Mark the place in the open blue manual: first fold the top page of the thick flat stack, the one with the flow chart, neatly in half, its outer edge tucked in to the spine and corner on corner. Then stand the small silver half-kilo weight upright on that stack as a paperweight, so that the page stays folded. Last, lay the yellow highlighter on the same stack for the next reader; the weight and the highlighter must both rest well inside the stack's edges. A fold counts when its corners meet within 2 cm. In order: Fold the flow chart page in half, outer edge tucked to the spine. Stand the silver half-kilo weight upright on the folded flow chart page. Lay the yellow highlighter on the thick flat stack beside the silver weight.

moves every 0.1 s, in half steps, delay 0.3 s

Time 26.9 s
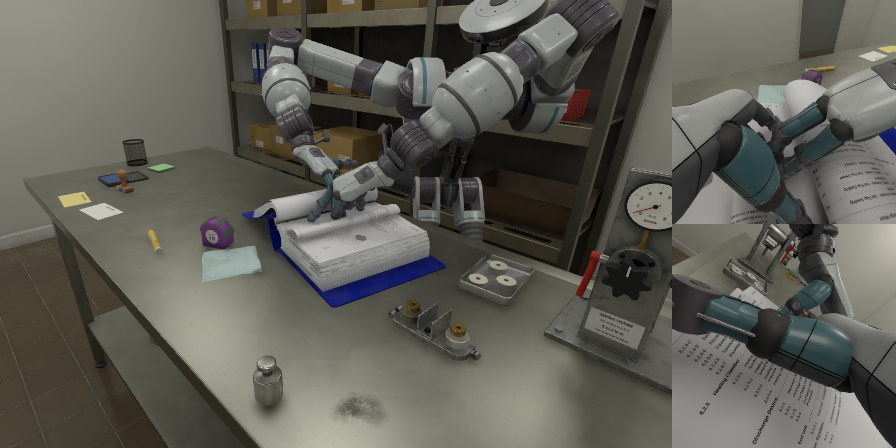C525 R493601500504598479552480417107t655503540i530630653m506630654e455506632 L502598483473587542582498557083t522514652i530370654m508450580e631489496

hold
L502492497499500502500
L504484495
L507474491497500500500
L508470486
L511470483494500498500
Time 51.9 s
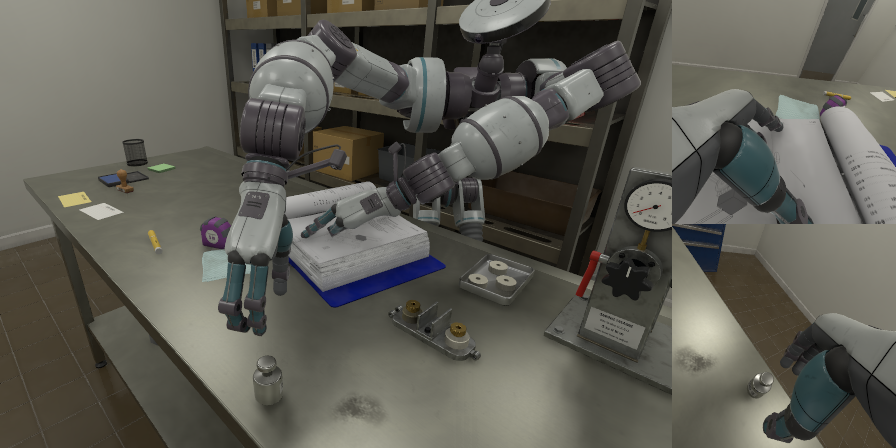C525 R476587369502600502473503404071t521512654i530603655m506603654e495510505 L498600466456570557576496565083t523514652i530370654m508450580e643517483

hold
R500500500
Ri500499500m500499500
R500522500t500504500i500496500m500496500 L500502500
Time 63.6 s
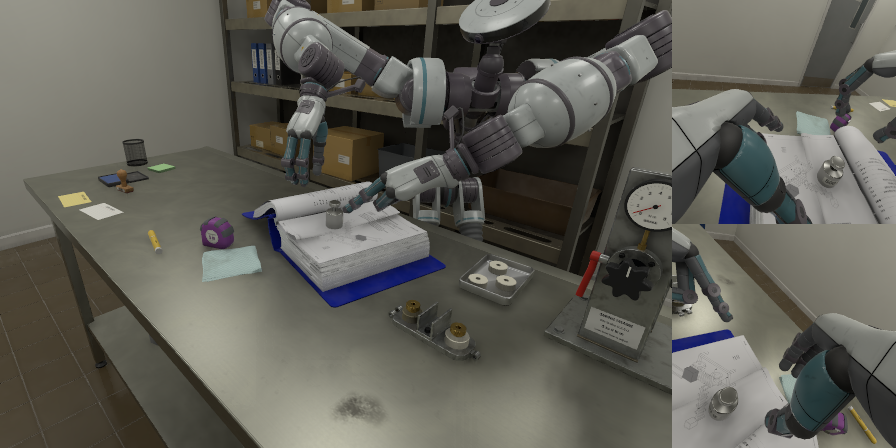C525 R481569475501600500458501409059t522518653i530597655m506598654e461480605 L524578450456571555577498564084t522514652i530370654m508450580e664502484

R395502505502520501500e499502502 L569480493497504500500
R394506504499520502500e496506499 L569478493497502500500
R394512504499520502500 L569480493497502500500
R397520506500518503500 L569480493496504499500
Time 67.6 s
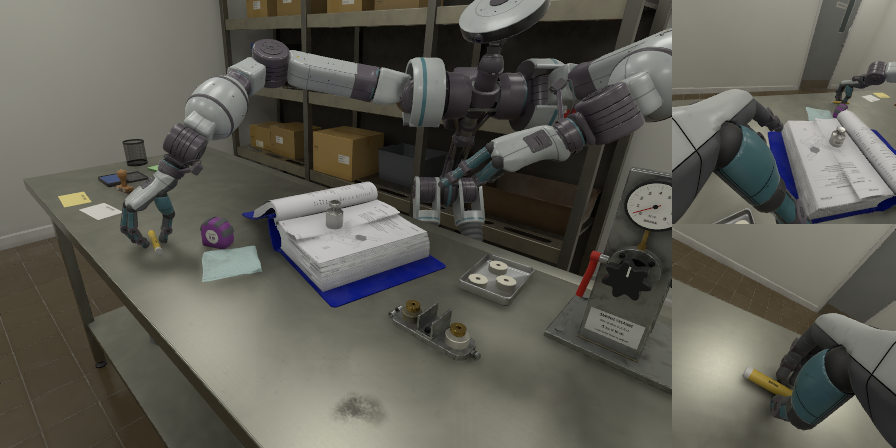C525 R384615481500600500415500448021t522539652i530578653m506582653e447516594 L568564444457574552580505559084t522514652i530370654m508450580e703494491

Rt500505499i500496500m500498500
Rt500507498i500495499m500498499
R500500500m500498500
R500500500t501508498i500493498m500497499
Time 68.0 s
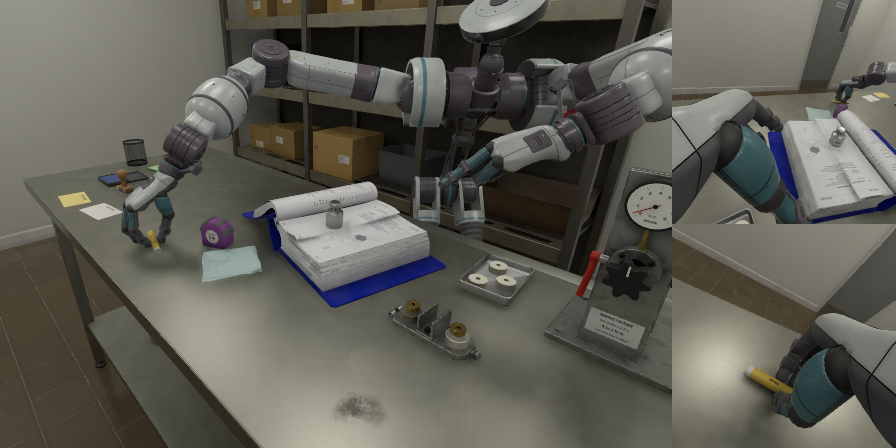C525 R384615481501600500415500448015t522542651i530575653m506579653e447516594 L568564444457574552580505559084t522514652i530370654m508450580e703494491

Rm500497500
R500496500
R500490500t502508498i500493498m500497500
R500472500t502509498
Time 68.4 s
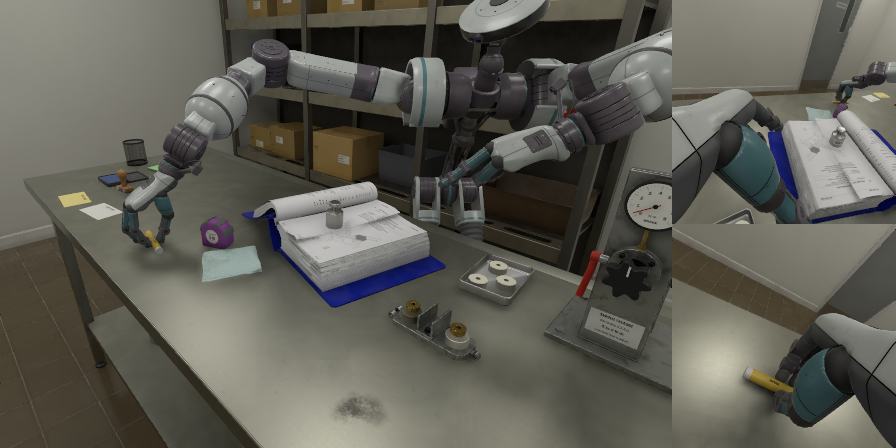C525 R384615481500600500415500448012t522544651i530574653m506577653e447516594 L568564444457574552580505559084t522514652i530370654m508450580e703494491

R500450500i500492498m500497499e508466503
R503430500t501510497m500497499
R507422498m500496499
R516420495t502511497i499491498
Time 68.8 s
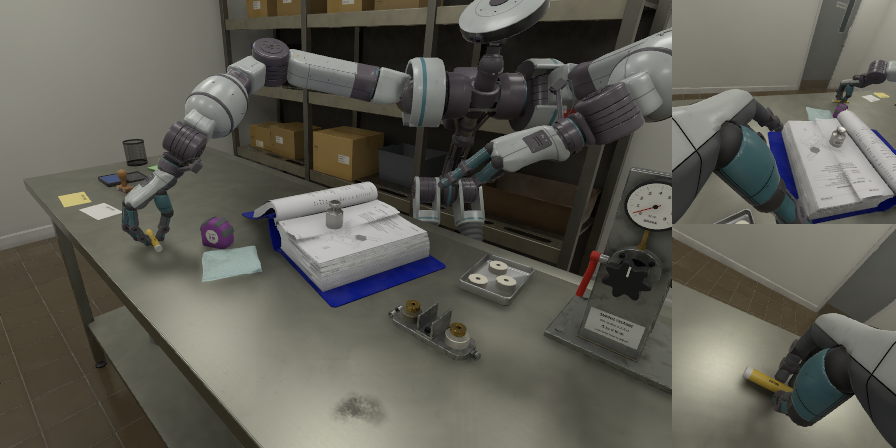C525 R384613481500600500414500448011t522544651i530574653m506576654e447515594 L568564443458574552580505559084t522514652i530370654m508450580e703494491

R529424492
R548432487
R568440481
R587452476t502512497i500490497m500496499e517456501
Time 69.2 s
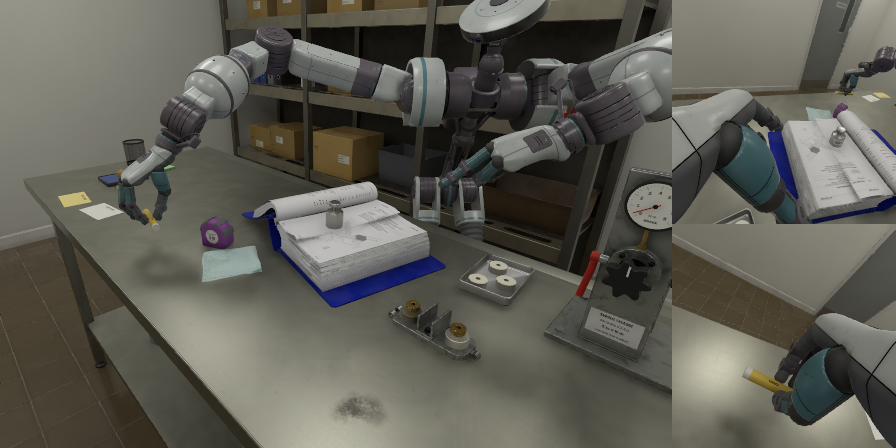C525 R386597481500600500415500448010t522544652i530573654m506575654e450506596 L568564443457574552580505559084t522514652i530370654m508450580e703494491

R598464472
R600470472501498498500
R600472472t502514496m501495499
R600474472
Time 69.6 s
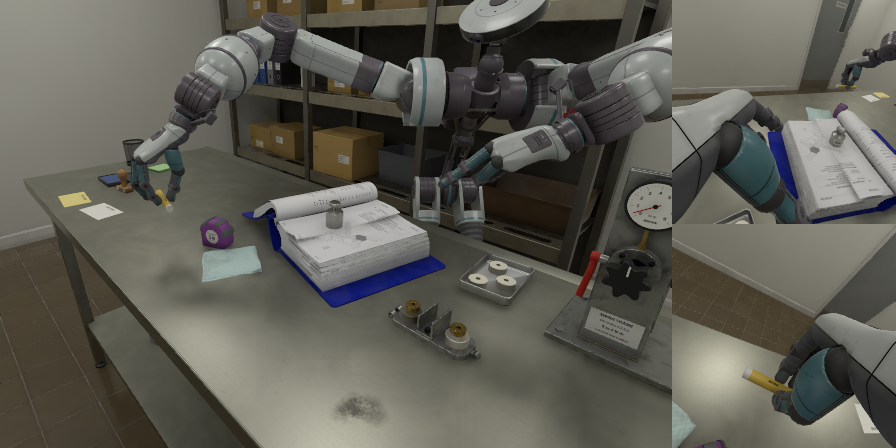C525 R399584477500600500414500448010t522544652i529573654m506575654e453496598 L568564444458574552580505559084t522514652i530370654m508450580e703494491

R602472473i500489496e513472480
R602472473
R602472473
R603478478
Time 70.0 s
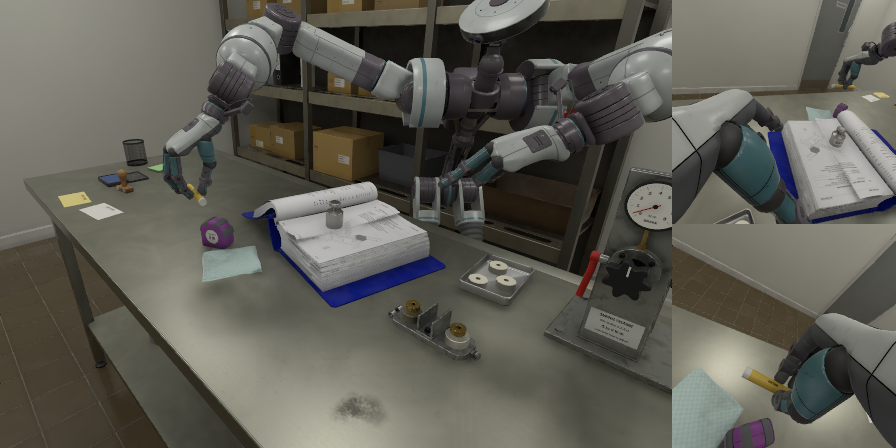C525 R421578471500600500415500448010t522544652i530573654m506574655e455491596 L568564444458574552580505559084t522514652i530370654m508450580e703494491

R603480484e517470475
R606486491e520468475
R608490498e520470478
R609496506
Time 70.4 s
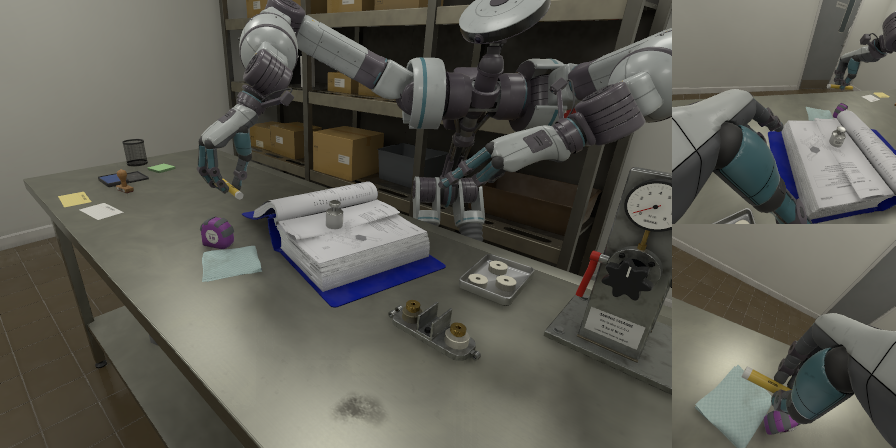C525 R443572465500600500415500448009t522543653i530572654m506574655e458485591 L569564443458574552580505559084t522514652i530370654m508450580e703494491

R608498510
R607502512
R606504514e525468468
R607502515
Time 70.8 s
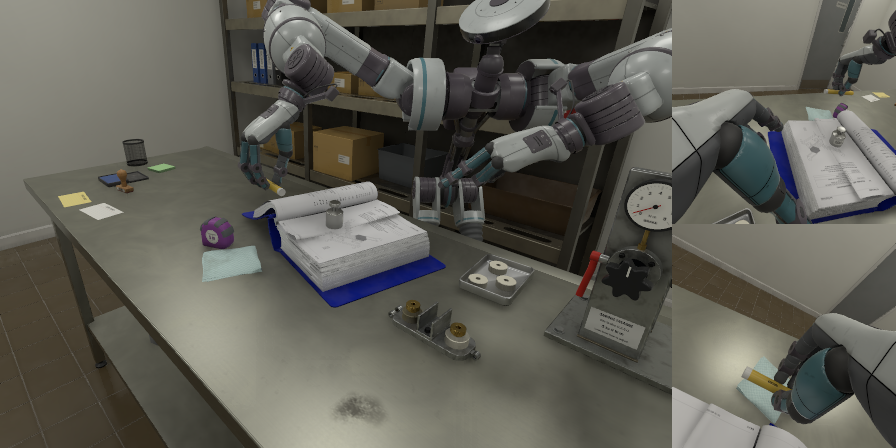C525 R466570465500600500415500448009t522543653i530572654m506574655e462478586 L569564443458574552580505559084t522514652i530370654m508450580e703494491

R609502513
R607508512
R600514512
R584528509
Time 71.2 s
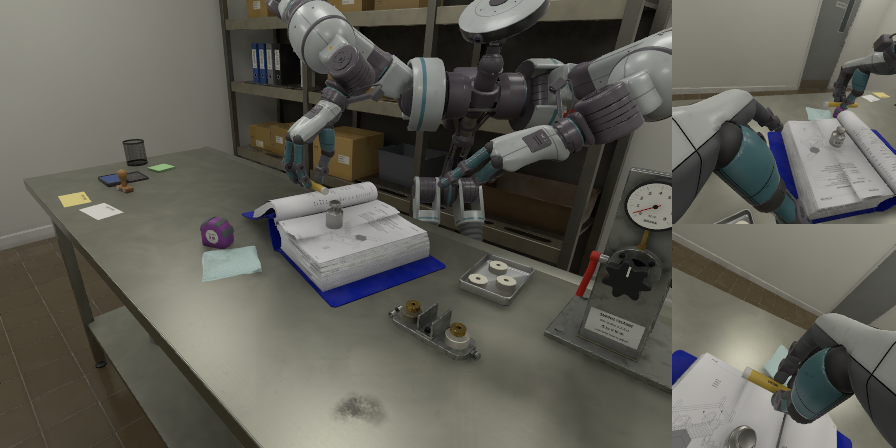C525 R489570467500600499415500448009t522543653i530572654m506574655e468471580 L568564444458574552580505559084t522514652i530370654m508450580e703494491

R566540506
R544550501e525496448
R528556499e518504451
R517558498e497526455
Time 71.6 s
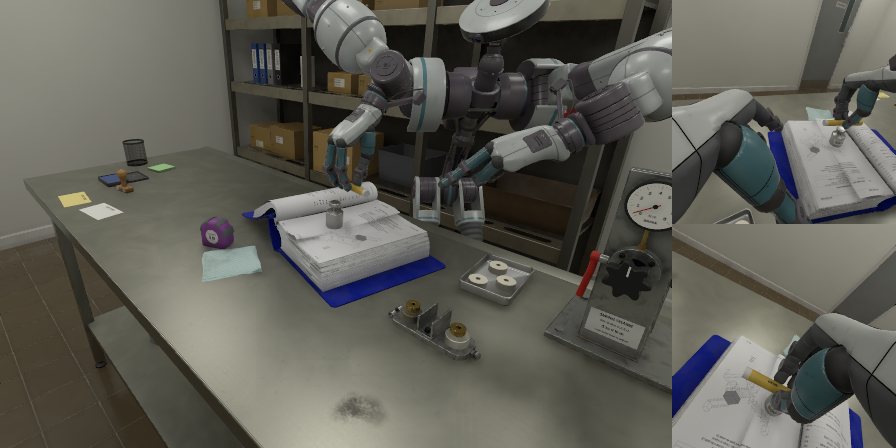C525 R510573470500600499415500448009t522543653i530572654m506574655e475466569 L568564444458574552580505559084t522514652i530370654m508450580e703494491

R508558499e474554462
R503552500e475552470
R500540497e490530477
R501520498e497512488
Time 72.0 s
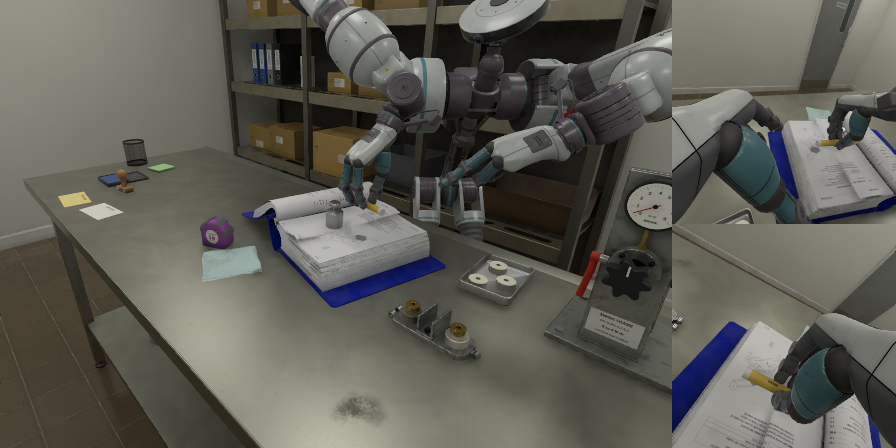C525 R518585470500600500415500447009t522543653i530572654m506574655e478467558 L569564443457574552580505559084t522514652i530370654m508450580e703494491

hold
hold
R499500502
hold
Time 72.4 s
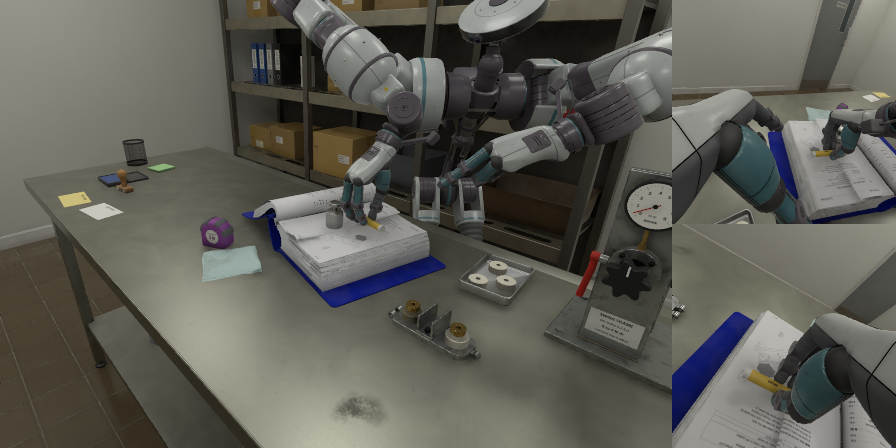C525 R518594470501600500415501448009t522543653i530572654m506574655e475474553 L568564443458574552580505559084t522514652i530370654m508450580e703494491

hold
R500502500503500502500
R500506500506502505500
R500510500508502506500
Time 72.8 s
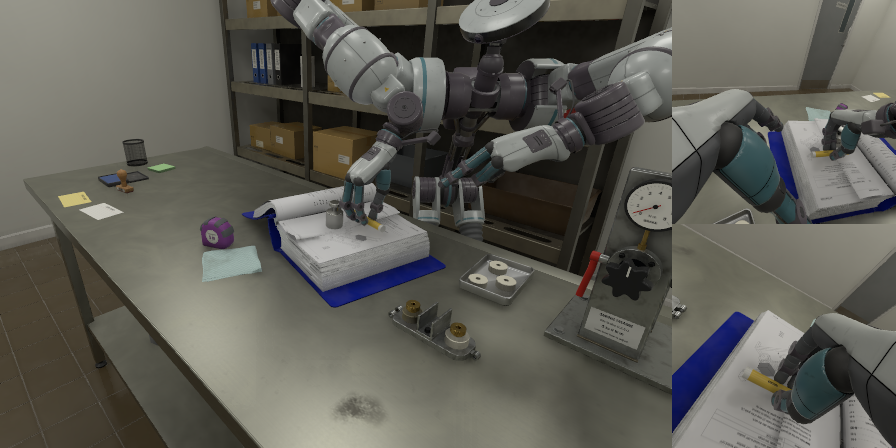C525 R518594470501600500415500447009t522543653i530572654m506574655e475474553 L568564444458574552580505559084t522514652i530370654m508450580e703494491

R500512500508504506500
R500510500508504503500
R500508500t503514495m500495497
R499508502
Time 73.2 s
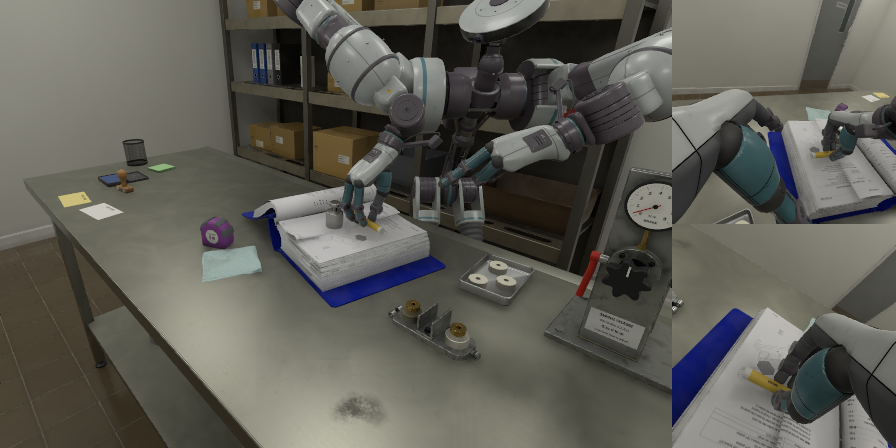C525 R518595470498600503414500448009t522543653i530572654m506574655e477473549 L568564444458574552580505559084t522514652i530370654m508450580e703494491

R499506502
R500506500
R500506500
R500506500
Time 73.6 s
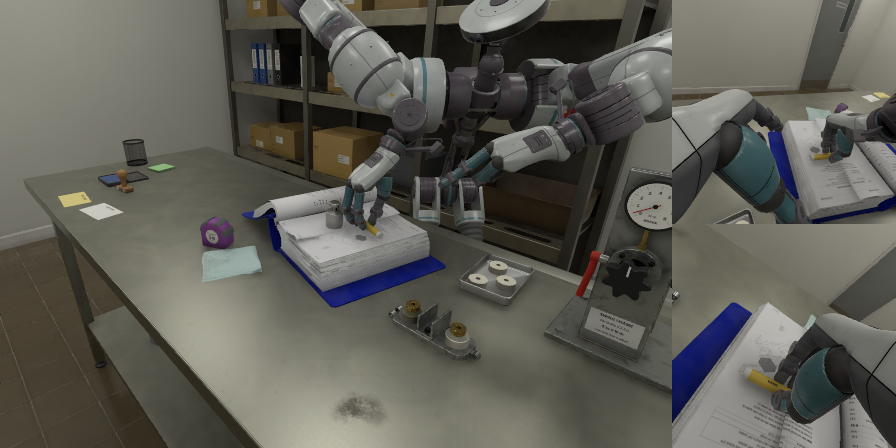C525 R518597470496600507414500450009t523543652i530572654m506573654e479473546 L568564443458574552580505559084t522514652i530370654m508450580e703494491

R500500500
hold
hold
hold
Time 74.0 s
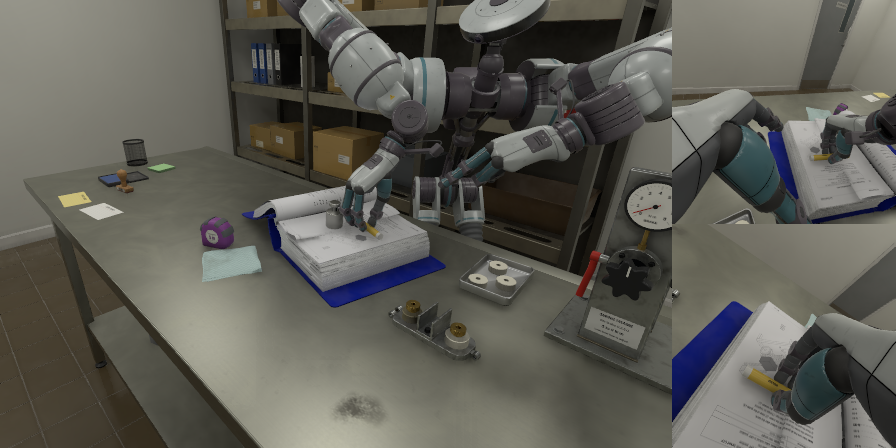C525 R518598470496600507414500450009t523543652i530572654m506573653e479473546 L568564443457574552580505559084t522514652i530370654m508450580e703494491

hold
hold
hold
Rt502512497i499491497m500497499
Rt501505499i500496499m500499500
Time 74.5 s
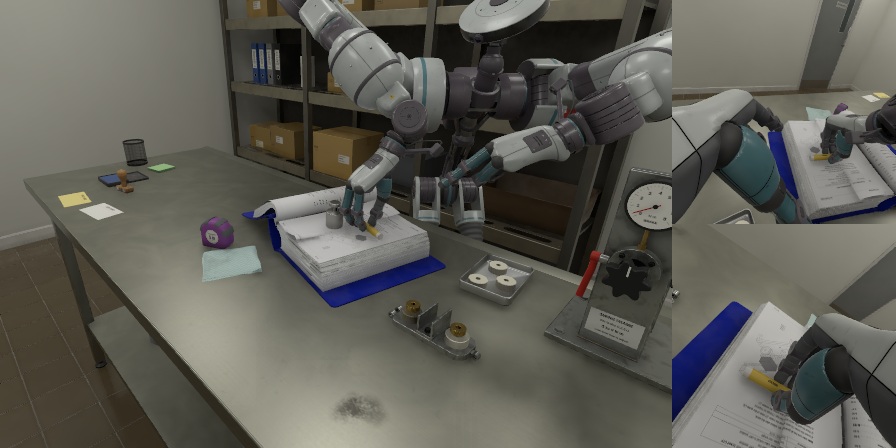C525 R518597470497600507414500450009t523543652i530572654m506573653e479473546 L568564444457574552580505559084t522514652i530370654m508450580e703494491

Rt500499500i500501500m500501500
hold
Ri500501500m500501500
Rt500499500i500501500m500501500
Rt500498500i500502500m500502500
Rt500493500i500508500m500506500
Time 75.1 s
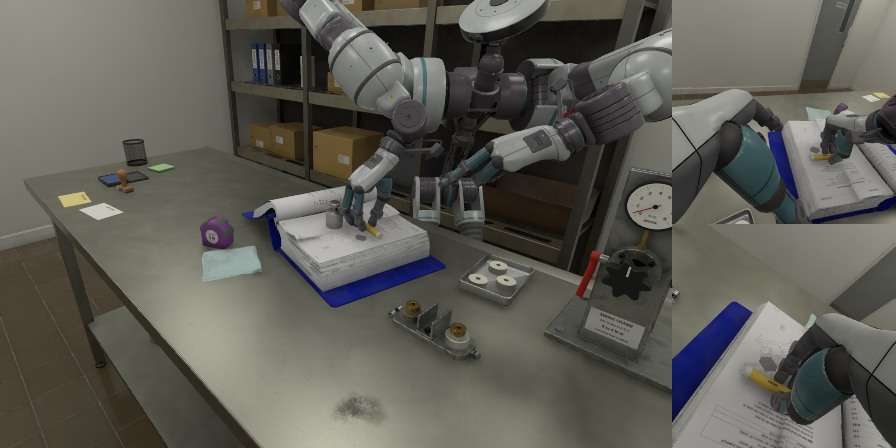C525 R518597470497600507414500450012t523541653i530574654m506574654e479473546 L568564444457574552580505559084t522514652i530370654m508450580e703494491

Rt499489500i500512500m500510500
Rm500509500
hold
hold
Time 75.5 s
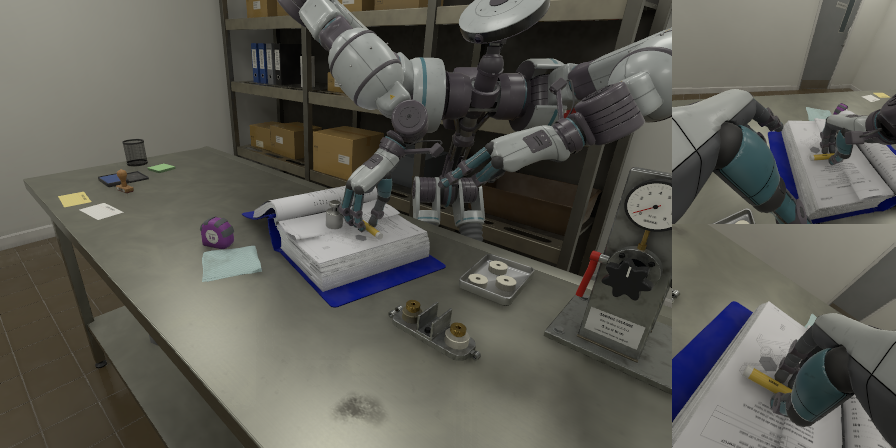C525 R518598470497600507414500450018t523539653i530577654m506577654e479473546 L568564443457574552580505559084t522514652i530370654m508450580e703494491

Rm500501501
hold
hold
hold
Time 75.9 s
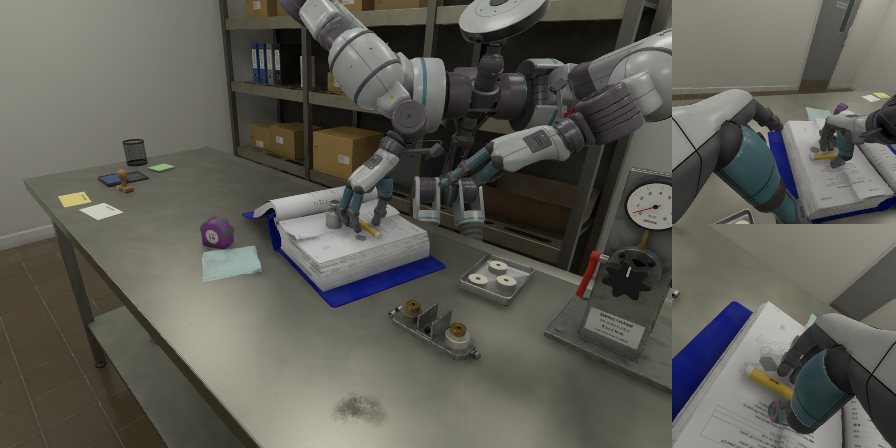C525 R518598470497600507414500450036t522530653i530587654m506586654e479473546 L568564443457574552580505559084t522514652i530370654m508450580e703494491

R500498500
R500482500
R500460500
R500442500
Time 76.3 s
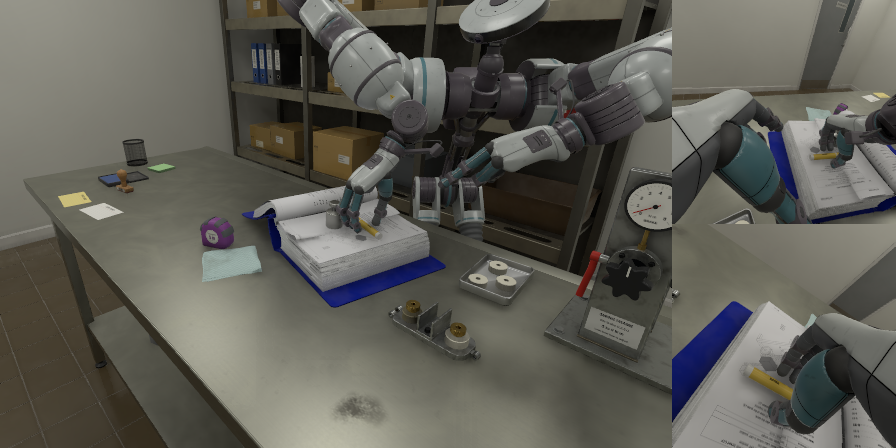C525 R518598470497600507414500450037t522529653i530587654m506586655e479473546 L568564443457574552580505559084t522514652i530370654m508450580e703494491

R499434502
R499432504
R495432509500498500500
R488434516500496500500
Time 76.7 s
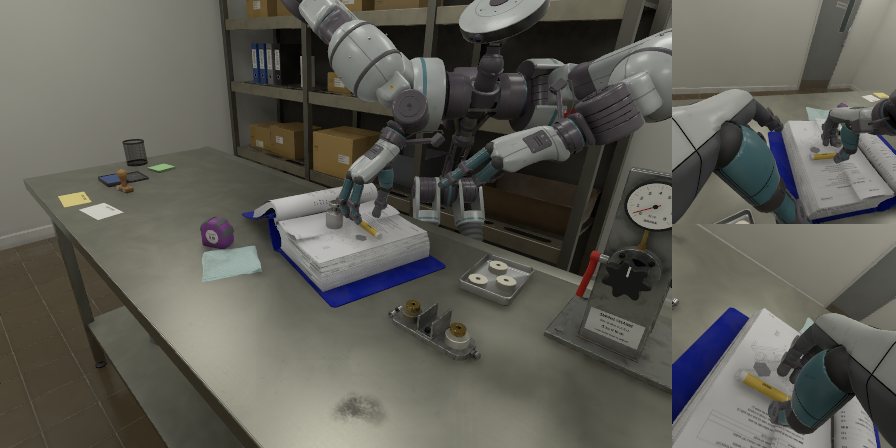C525 R518590470497600507414500450037t522529653i530587654m506586655e479470550 L568564443457574552580505559084t522514652i530370654m508450580e703494491

R479438527500494500500t500500501
R469446544500492500500
R459452557498490499500
R457464558498490499500e450536608
